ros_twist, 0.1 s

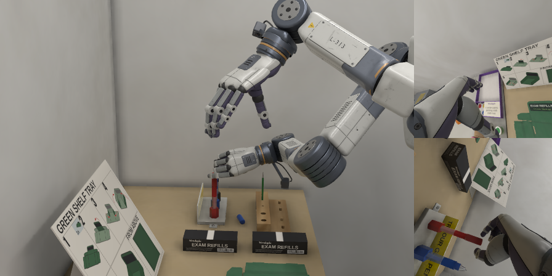R 427 -550 154, 49 -78 -40, 86 51 5, 17, tips 15 25 125, 15 69 126, 6 44 74, -10 40 66, -21 39 59. L 625 -9 452, 0 0 -100, -100 0 0, 96, tips 15 12 123, 21 -106 124, 4 -106 125, -13 -107 122, -28 -104 102. Base. Camera 1090 915 718, -38 -88 -27, -92 40 0

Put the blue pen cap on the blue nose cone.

right_twist: {linear: {x: -0.061, y: 0.016, z: 0.052}, angular: {x: 0.84, y: 0.16, z: -0.51}}
right_gripper: {position: 0.017}
right_thumb: {thumb_x: 0.000, thumb_y: 0.000, thumb_z: 0.000}
right_index: {index_x: 0.000, index_y: 0.000, index_z: 0.000}
right_middle: {middle_x: 0.000, middle_y: 0.000, middle_z: 0.000}
right_ring: {ring_x: 0.000, ring_y: 0.000, ring_z: 0.000}
right_little: {little_x: 0.000, little_y: 0.000, little_z: 0.000}
left_twist: {linear: {x: 0.000, y: 0.000, z: 0.000}, angular: {x: 0.00, y: 0.00, z: 0.00}}
left_gripper: {position: 0.096}
left_thumb: {thumb_x: 0.000, thumb_y: 0.000, thumb_z: 0.000}
left_index: {index_x: 0.000, index_y: 0.000, index_z: 0.000}
left_middle: {middle_x: 0.000, middle_y: 0.000, middle_z: 0.000}
left_ring: {ring_x: 0.000, ring_y: 0.000, ring_z: 0.000}
left_little: {little_x: 0.000, little_y: 0.000, little_z: 0.000}
cmd_vel: {linear: {x: 0.000, y: 0.000}, angular: {z: 0.00}}
